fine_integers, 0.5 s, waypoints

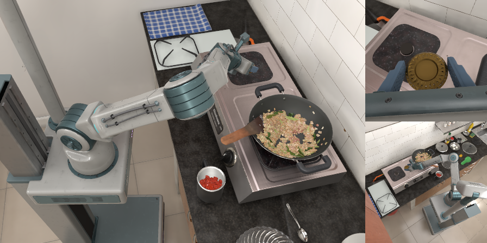R 599 350 238, 55 53 -65, 70 -71 1, 69. Base. Camera 353 -588 1100, 0 61 -79, 100 -1 -1
59884,35019,23796,-24004,-9929,-11184,6904,0,0,0

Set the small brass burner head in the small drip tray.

63103,46167,15269,-23641,-10482,-11063,6429,-2,0,1
